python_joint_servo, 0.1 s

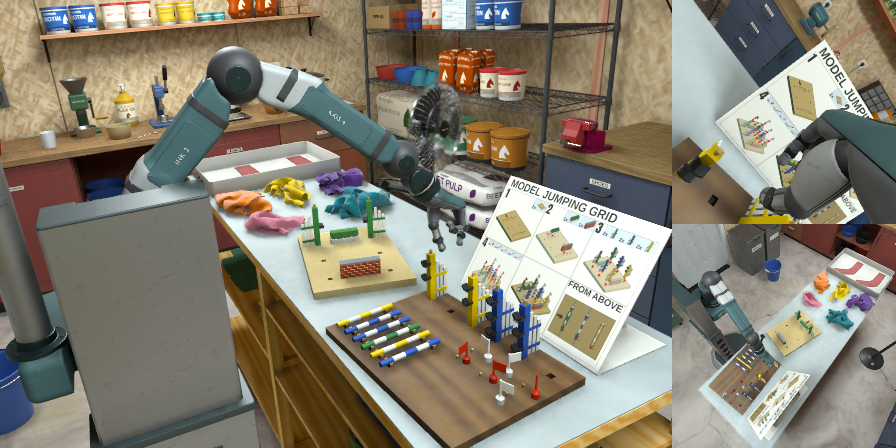R joints 98 35 94 13 -15, -24 -636 183, -16 -2 -99, 8 -100 0, 19, tips 15 23 124, 15 71 125, 6 44 74. Torso joints 703. Base. Camera -936 9 684, 86 -35 -37, -41 -91 -7
arm.servo_j([1.710, 0.610, 1.636, 0.229, -0.269])
arm.gripper.move(0.019)
arm.move_thumb(0.015, 0.023, 0.124)
arm.move_index(0.015, 0.071, 0.125)
arm.move_middle(0.006, 0.044, 0.074)
torso.move(0.703)
base.move(0.000, 0.000, 0.000)

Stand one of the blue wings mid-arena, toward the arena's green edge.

arm.servo_j([1.708, 0.610, 1.636, 0.229, -0.269])
base.move(-0.049, 0.000, 0.000)
